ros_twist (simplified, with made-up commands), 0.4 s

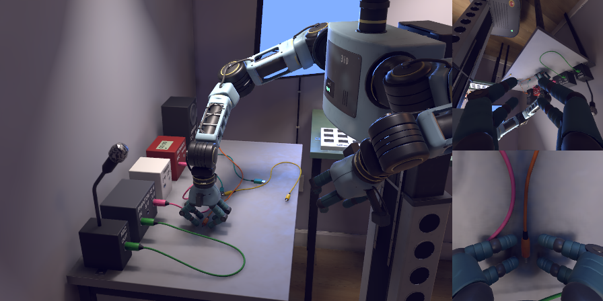R 442 -88 -4, 0 0 -100, -90 43 0, 25, tips 19 -21 109, 19 21 109, -19 20 109, -19 -20 109. L 248 314 294, 11 -66 -74, 99 17 0, 31, tips 19 24 131, 19 -23 131, -19 -23 131, -19 24 131. Base. Camera 556 1006 717, -14 -90 -41, -99 17 -2

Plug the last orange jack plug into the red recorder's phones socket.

right_twist: {linear: {x: -0.038, y: -0.028, z: -0.004}, angular: {x: 0.00, y: 0.00, z: 0.00}}
right_gripper: {position: 0.024}
right_thumb: {thumb_x: 0.000, thumb_y: 0.004, thumb_z: 0.002}
right_index: {index_x: 0.000, index_y: 0.000, index_z: 0.000}
right_middle: {middle_x: 0.000, middle_y: 0.000, middle_z: 0.000}
right_ring: {ring_x: 0.000, ring_y: 0.000, ring_z: 0.000}
left_twist: {linear: {x: 0.000, y: 0.000, z: 0.000}, angular: {x: 0.00, y: 0.00, z: 0.00}}
left_gripper: {position: 0.031}
left_thumb: {thumb_x: 0.000, thumb_y: 0.000, thumb_z: 0.000}
left_index: {index_x: 0.000, index_y: 0.000, index_z: 0.000}
left_middle: {middle_x: 0.000, middle_y: 0.000, middle_z: 0.000}
left_ring: {ring_x: 0.000, ring_y: 0.000, ring_z: 0.000}
cmd_vel: {linear: {x: 0.000, y: 0.000}, angular: {z: 0.000}}
